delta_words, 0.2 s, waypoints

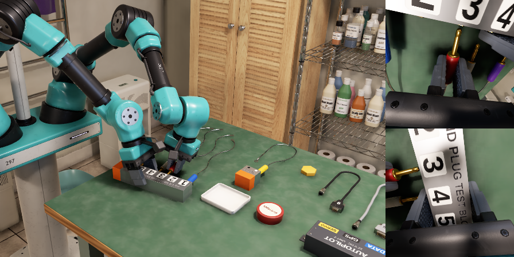R -122 667 1051, 30 94 -16, -49 0 -87, 52. L -40 664 1104, -25 97 4, -88 -24 42, 15. Camera 694, 1 44 90, 100 -2 0

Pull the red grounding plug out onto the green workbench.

R near 2 tipaway 0 close 10 L right 3 away 7 tipaway 0 close 15
